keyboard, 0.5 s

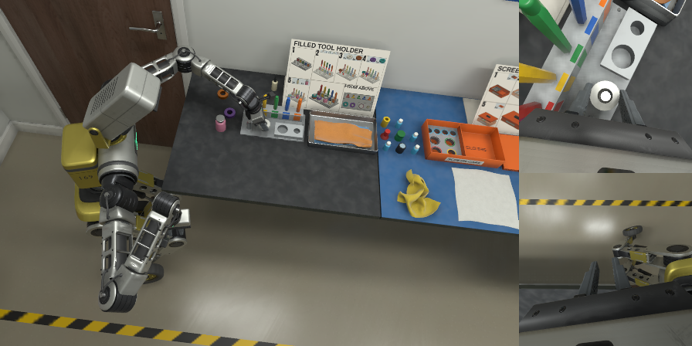R -203 1205 458, 0 100 0, -99 0 -13, 25. L 103 1337 1011, 42 91 6, 15 0 -99, 48. Base. Camera 1387, 5 87 49, 100 -6 0

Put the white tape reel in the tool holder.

L> f13 x10
